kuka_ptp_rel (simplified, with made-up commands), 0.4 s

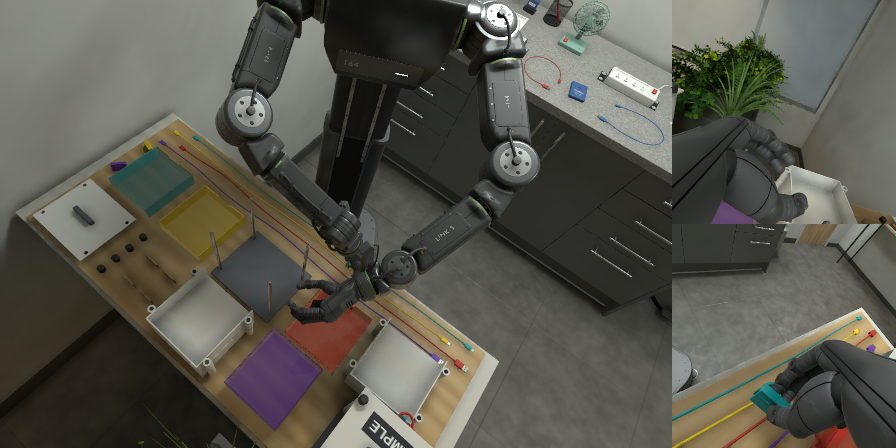R joints 74 11 -114 76 96 -40 -23, 444 37 82, -12 -23 -97, 7 97 -24, 6, tips 13 30 104, 20 49 105, 6 49 105, -8 36 48, -18 34 43. L joints 73 18 -100 62 -6 13 158, 634 -76 261, -16 -89 -42, -98 18 0, 28, tips 13 -19 104, 20 -59 105, 5 -60 105, -9 -34 55, -18 -33 50. Torso joints 945. Base. Camera 912 -64 1010, -52 4 -85, -15 98 14

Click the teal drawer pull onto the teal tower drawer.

R: PTP_REL {A1 8.43, A2 16.88, A3 -0.03, A4 21.45, A5 0.94, A6 -3.32, A7 -7.32}
R: GRIP(0.0)
R: SET_thumb({thumb_x 0.0, thumb_y 3.1, thumb_z -1.1})
R: SET_middle({middle_x 0.3, middle_y -2.1, middle_z -1.0})
L: PTP_REL {A1 0.09, A2 0.07, A3 -0.04, A4 0.12, A5 0.01, A6 -0.02, A7 0.07}
L: GRIP(28.3)
